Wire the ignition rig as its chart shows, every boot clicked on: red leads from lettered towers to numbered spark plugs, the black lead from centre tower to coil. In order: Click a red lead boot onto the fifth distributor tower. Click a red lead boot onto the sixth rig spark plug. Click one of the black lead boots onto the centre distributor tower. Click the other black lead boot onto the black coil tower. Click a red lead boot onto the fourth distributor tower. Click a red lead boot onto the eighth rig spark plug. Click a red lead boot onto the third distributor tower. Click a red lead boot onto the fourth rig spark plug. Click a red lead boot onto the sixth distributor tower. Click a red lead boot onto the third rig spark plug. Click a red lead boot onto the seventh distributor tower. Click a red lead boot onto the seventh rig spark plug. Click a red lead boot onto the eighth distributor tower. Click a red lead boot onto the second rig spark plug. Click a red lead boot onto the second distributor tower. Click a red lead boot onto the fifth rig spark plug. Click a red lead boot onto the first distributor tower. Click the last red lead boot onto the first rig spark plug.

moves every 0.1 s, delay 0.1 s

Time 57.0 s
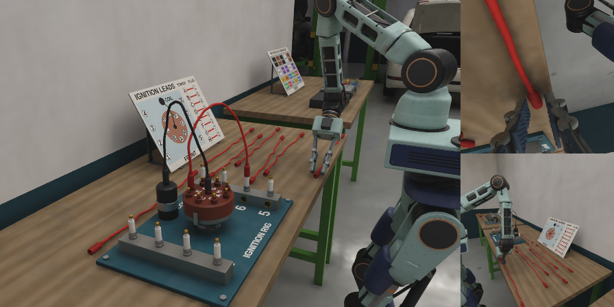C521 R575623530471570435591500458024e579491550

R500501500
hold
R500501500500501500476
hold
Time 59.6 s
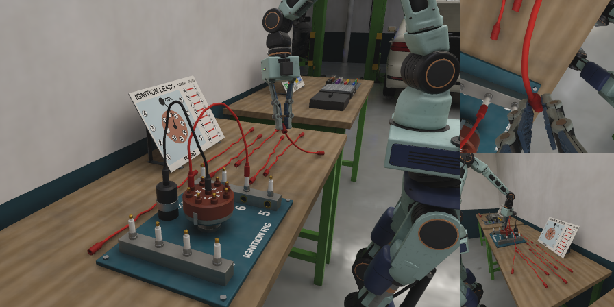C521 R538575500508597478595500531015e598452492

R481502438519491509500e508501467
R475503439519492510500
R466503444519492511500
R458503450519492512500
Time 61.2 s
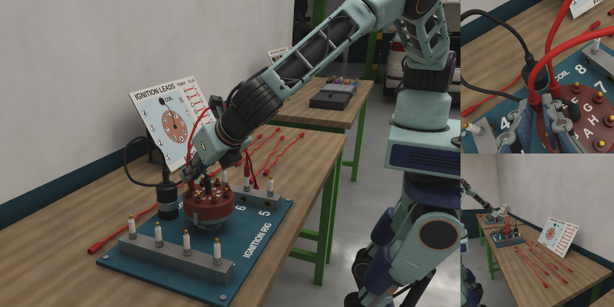C521 R479587440452570553574500567015e581491431

hold
hold
R501507505
R501511506
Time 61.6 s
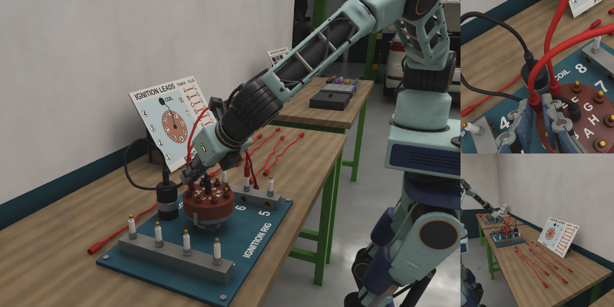C521 R479588440452570553574500567015e581491431

R501514506
R501514505
R501514505
R501513504
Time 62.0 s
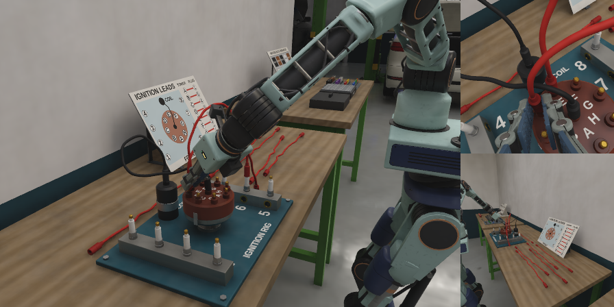C521 R479592441452570553574500567015e580493430

R501513503
R501514503
R500515503
R501512503
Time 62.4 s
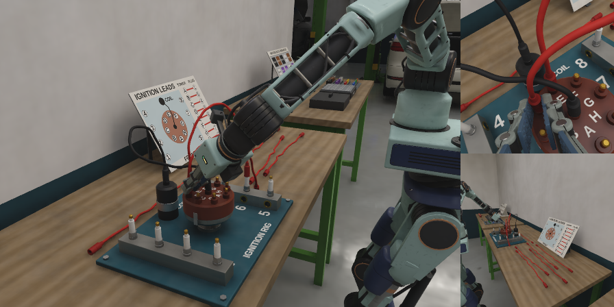C521 R479595441451570553574501567015e580495429

hold
hold
R501510503
R501507504
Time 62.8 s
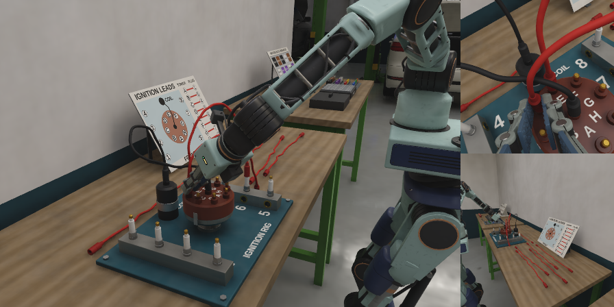C521 R479595441451569553574501567015e580495428

R501504503
R501502503
R501501503
hold
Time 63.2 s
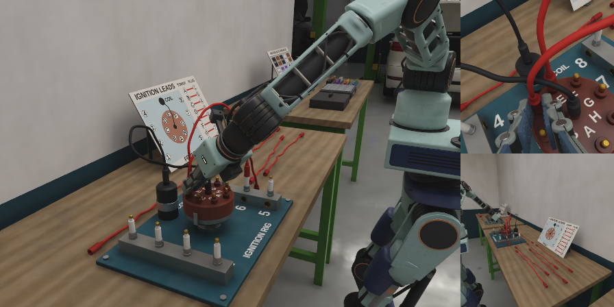C521 R479595441452570552574501567015e580494429

hold
R501501503500501499514
R501501503500501499510
hold
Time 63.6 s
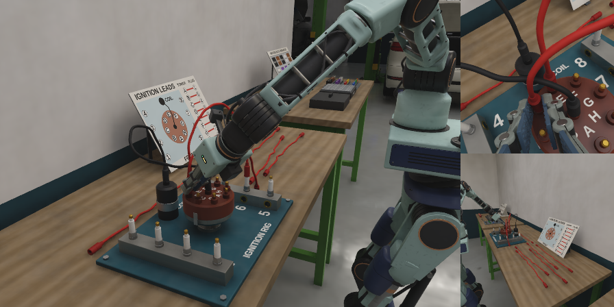C521 R479595441453571552574500567020e580494429

hold
R501499500
R502496498
R506492494
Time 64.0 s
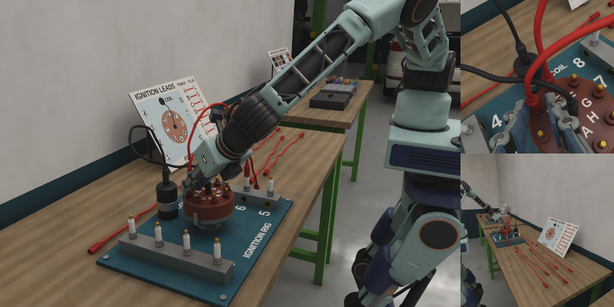C521 R479595441453571553575500567025e579494430

R510486490
R517480487499499499500
R525473487497497497500
R535470493493494493500
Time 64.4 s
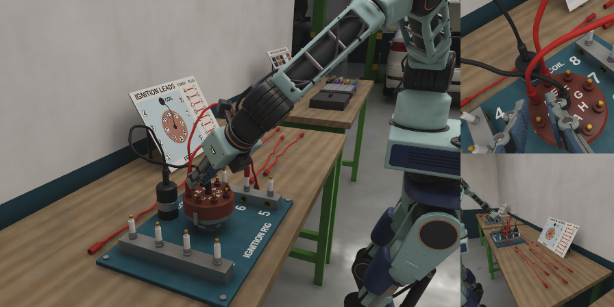C521 R485587437453572551574500568025e584489430

R545471504488490487500
R550477516486486482500
R550484524486483480500
R548493528487479480500
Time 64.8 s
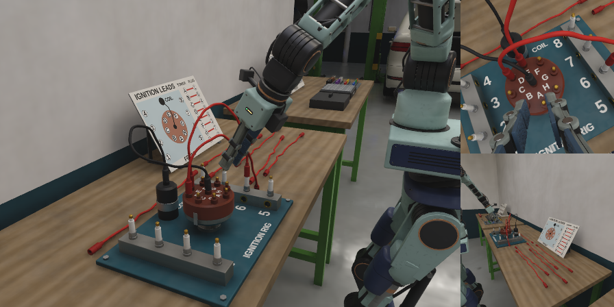C521 R505576439462588529561500580025e594466447

R544501532490475480500
R538508538493471482500
R530513543496470486500
R522515548498469490500
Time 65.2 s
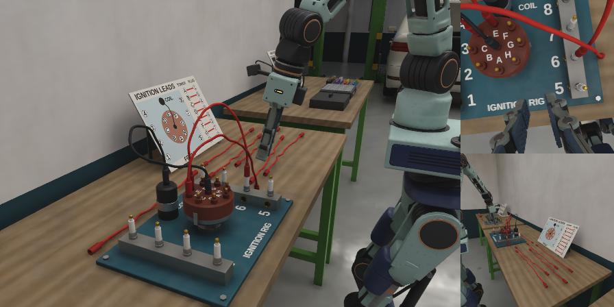C521 R523577454480598506526500597025e599453473

R516516554500468494500
R508517554500467498500
R502517551500466501500
R498517546500465502500
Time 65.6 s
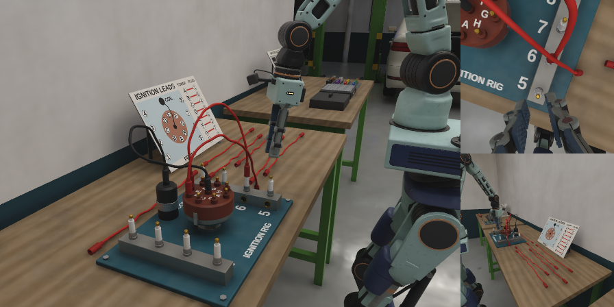C521 R529584476486599496478501598025e599452486

R495519541500463502500
R491520533500462502500
R489521527499463502500
R490522522499464502500
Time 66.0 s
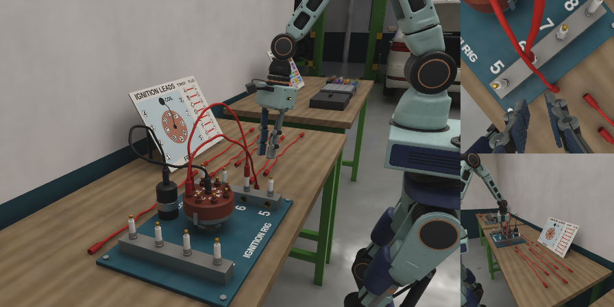C521 R526592492487598487430500572025e592455500

R489524518499466501500
R491521511500474501500
R495515505500486501500
R498508502500495501500
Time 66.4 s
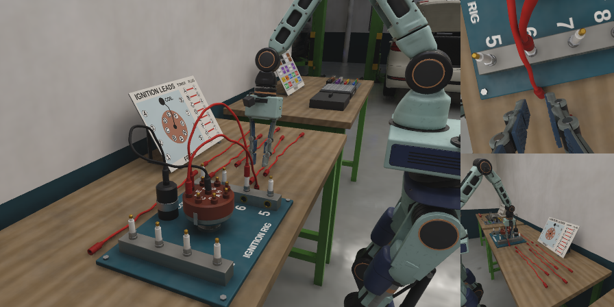C521 R522602498493598481406500535025e582463514

hold
hold
hold
R501508503498498501500
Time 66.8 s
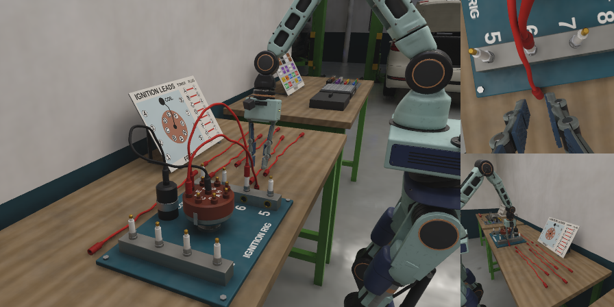C521 R522603499493598481406500533025e580465515

R502518507495496502500
R502527510493495502500
R501531507492494502500
R500530499494496501500
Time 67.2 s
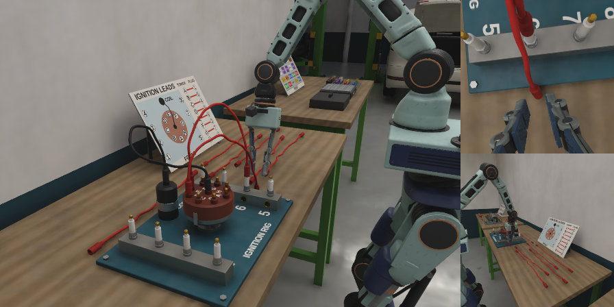C521 R522612502492596473404500527025e578470524

R498524492497498501500
R497514490
R498508493
R500504497
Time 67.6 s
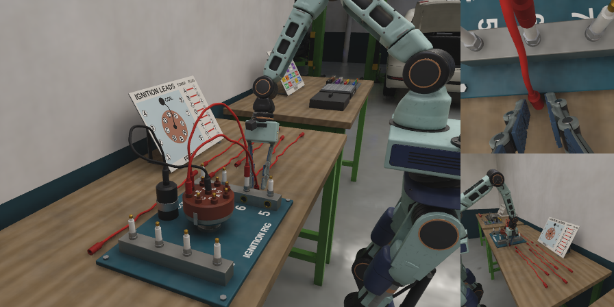C521 R521620499492595468403500524025e573479531

hold
hold
R500500500500500500475
hold
hold
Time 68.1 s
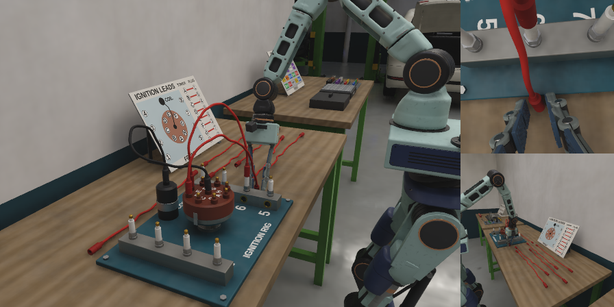C521 R522621498492595469403500524025e572480531

hold
hold
hold
hold
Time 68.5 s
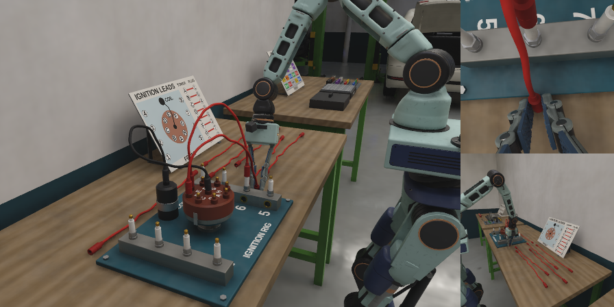C521 R522621498492595469403500524015e572480531

hold
R500495500
R500489499
R500480499
R498470500e515480491
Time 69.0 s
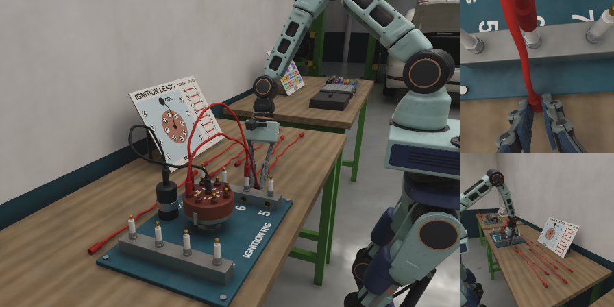C521 R522619498492595469403500524015e573478530

R491458500497501501500e520478493
R483449499494501501500
R474447499491502502500
R465449500488502502500
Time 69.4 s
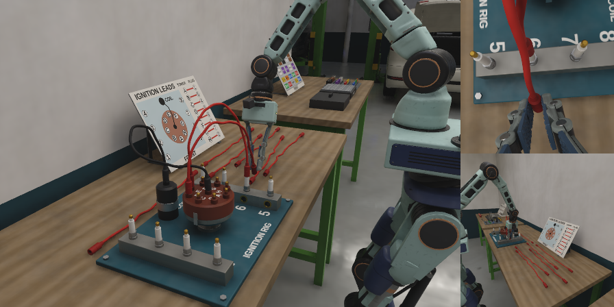C521 R518602498490593465403499525015e581469527

R457457500486503503500
R451465500484504505500
R449480499483504506500
R452496500484503506500
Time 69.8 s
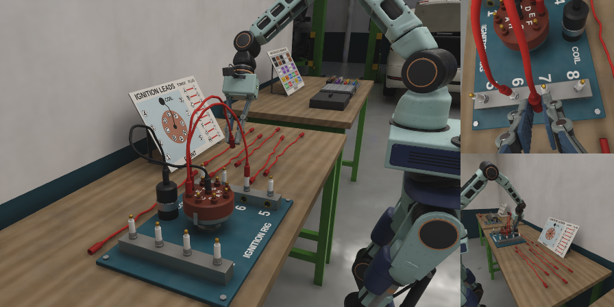C521 R500583498484585449405500530015e583472533

R460512500487503505500
R471523501490503504500
R484527499
R493527500498502501500
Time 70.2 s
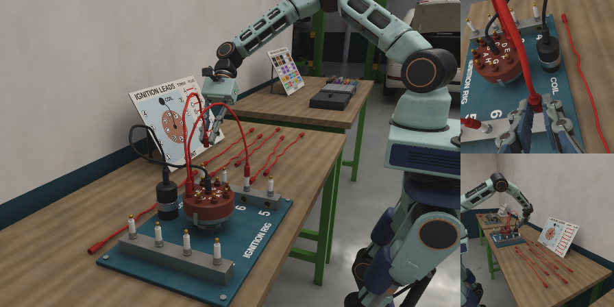C521 R484586498478572435406500533015e574488543

R498519500
R500512500
R500505500
hold
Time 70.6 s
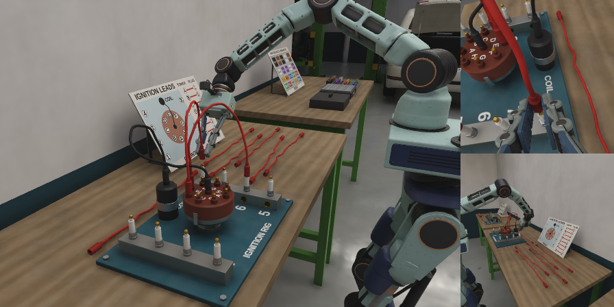C521 R482594498476571434406500535015e572495546

hold
hold
R500504500
R500508501
R500510501
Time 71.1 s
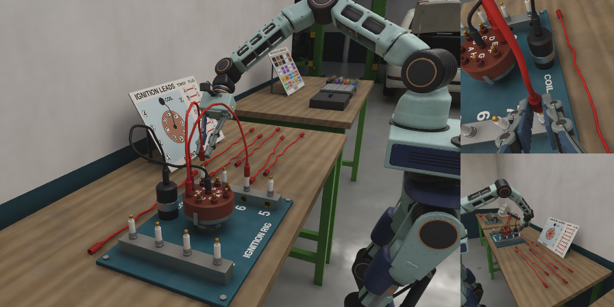C521 R482595498476571434406500534015e571495546

R500510500
R500510500
R500511500
R500512500500500500500
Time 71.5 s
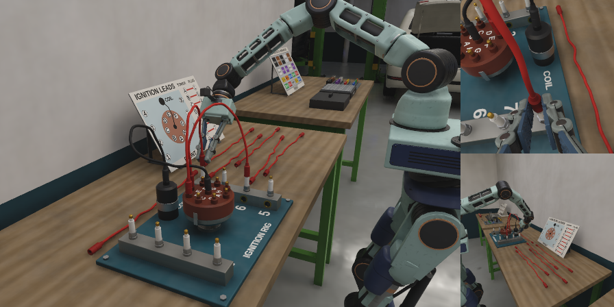C521 R482599498476571434406500534015e570498547

R500512500
R500512500
R500511500
hold
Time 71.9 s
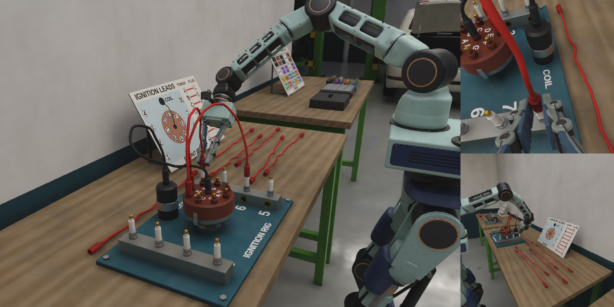C521 R482601498475570433406500534015e570500548

hold
R500507500
R500504500
R500501500
R500499500
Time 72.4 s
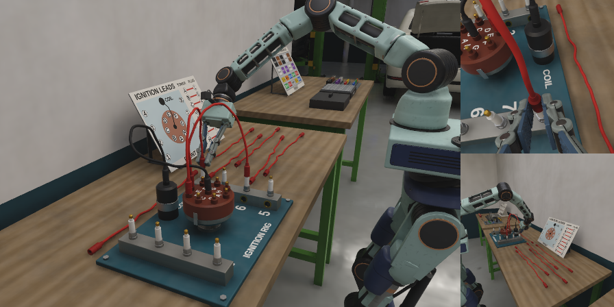C521 R482601498475570433406500534015e570500548

R500498500
hold
hold
R500499500500500500514
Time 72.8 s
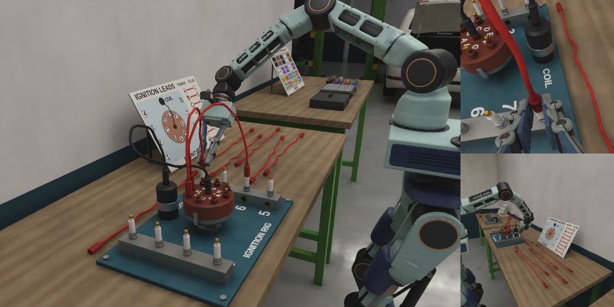C521 R482601498476571434406500534015e570499547

R500499500500500500509
hold
hold
R501499502
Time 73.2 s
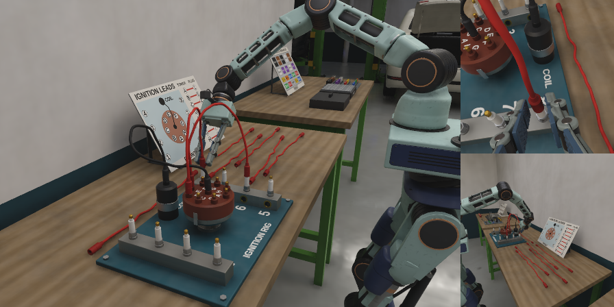C521 R482600498476571434406500534024e570499547

R502496504
R503491508
R505486513
R509481522502504499500
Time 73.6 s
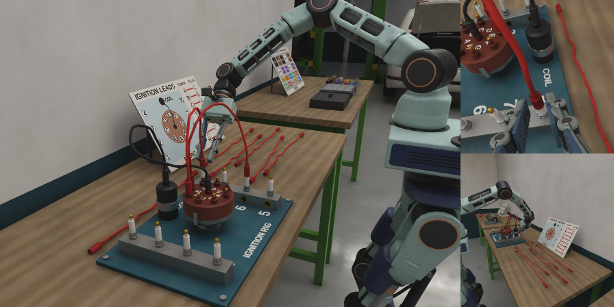C521 R483598500476571434406500534024e571498548

R514476532504509498500
R519477538508517496500e530456489
R523484540511525493500e530448476
R525491538513530490500
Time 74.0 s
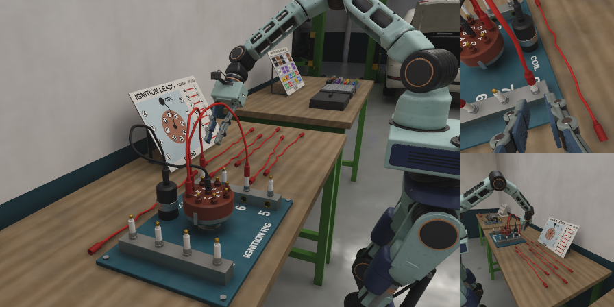C521 R490589514467577446414500552024e581485547

R525496536513532488500
R523499531512532486500
R522502528510533485500
R520504524508534484500
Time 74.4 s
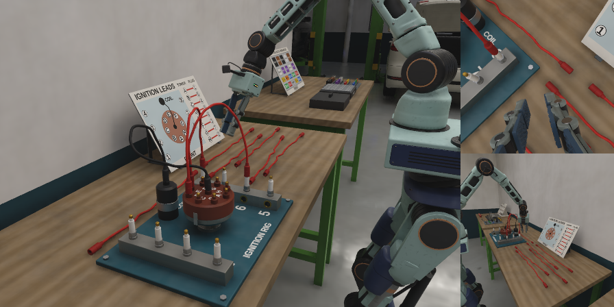C521 R500587529464591478448501585024e589466530

R519507520506534483500
R518509515504533483500
R518512512503533482500
R518514510500533482500
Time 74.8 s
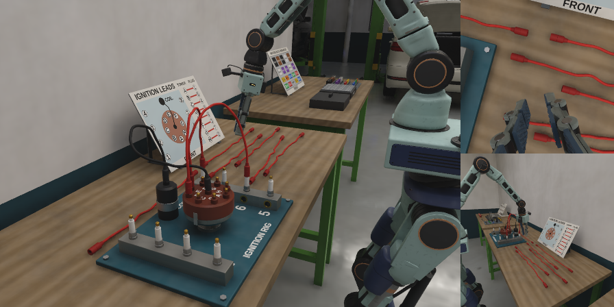C521 R509590537482598498496502600024e583462513

R517514509498533483500
R518514509496533483500
R519514508494534484500
R518514508492533486500
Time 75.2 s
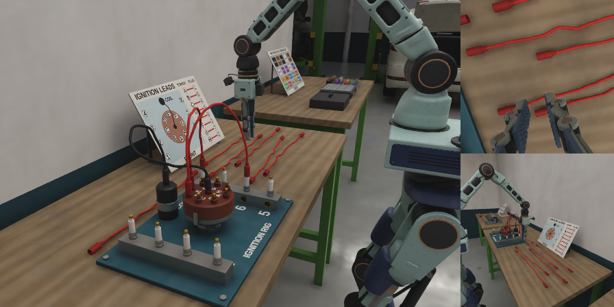C521 R517596541506600496545500589024e572469508

R518513508490532487500
R518513508488533488500
R517513508487533490500
R517514508485533492500
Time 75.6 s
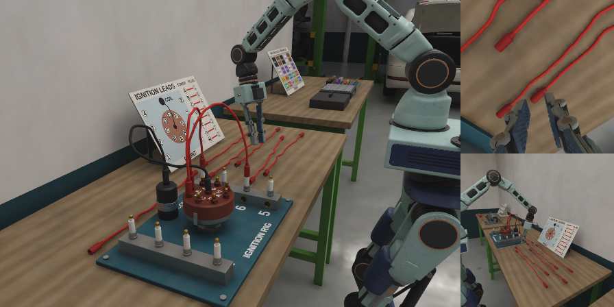C521 R525601544518595474583500556024e565478516

R517514507484534494500
R516514507484533496500
R515513506484533498500
R515514506484532500500e515512534
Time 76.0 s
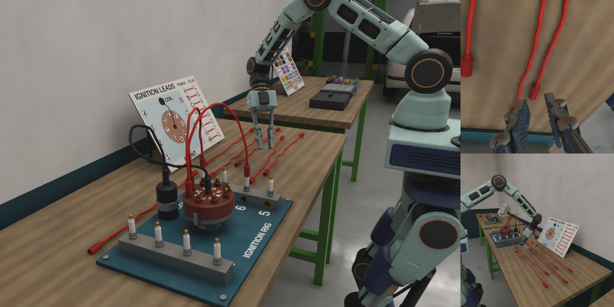C521 R532607547505584447600500509024e566487532

R514515506485531502500
R510513503489525503500
R506509500493516502500
R503506499496508501500
